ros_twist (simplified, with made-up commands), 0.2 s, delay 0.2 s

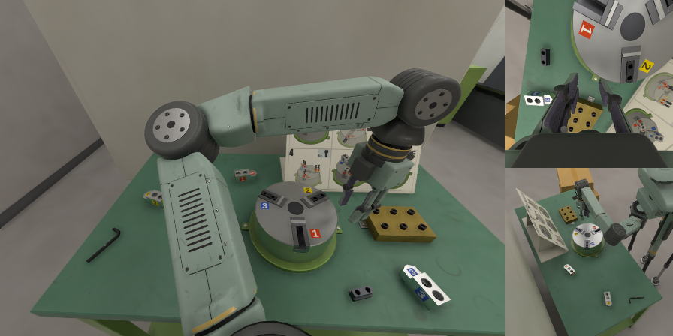R 568 -135 146, -2 6 -100, 82 57 2, 36. Base. Camera 239 20 485, 76 18 -63, 23 -97 0

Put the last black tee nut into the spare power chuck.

twist: {linear: {x: -0.200, y: -0.056, z: -0.135}, angular: {x: 0.09, y: 0.09, z: -0.22}}
gripper: {position: 0.036}
cmd_vel: {linear: {x: 0.000, y: 0.000}, angular: {z: 0.00}}
